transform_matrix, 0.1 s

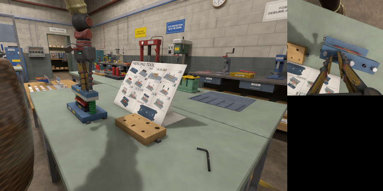R 479 78 1035, 0 0 -100, -9 100 0, 21. Base. Camera 57 -518 1178, 81 53 -26, 55 -83 2
matrix: -0.996 -0.088 0.005 0.479 -0.088 0.996 0.000 0.078 -0.005 -0.001 -1.000 1.035; gripper: 0.021
base: 0.000 0.000 0.000

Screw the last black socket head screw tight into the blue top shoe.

matrix: -0.833 -0.553 0.004 0.480 -0.553 0.833 0.001 0.078 -0.004 -0.001 -1.000 1.034
